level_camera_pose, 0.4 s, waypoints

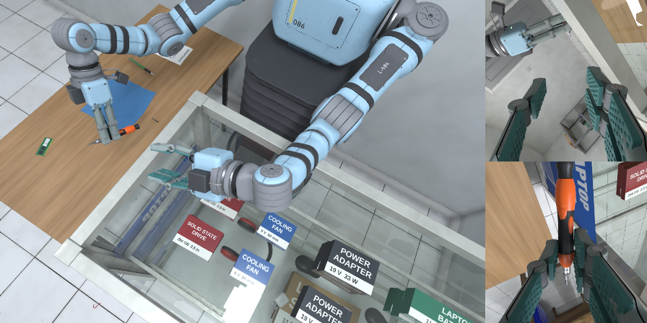R -292 628 353, 6 89 -45, 68 -37 -64, 17. L -118 498 220, -86 39 34, 2 68 -73, 45. Camera 1600, 7 91 41, 100 -8 0
R427657338506589455568463436017 L471624305414539534502568427045

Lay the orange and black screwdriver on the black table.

R429688360501599487565489425009 L471624305414539533502568427045
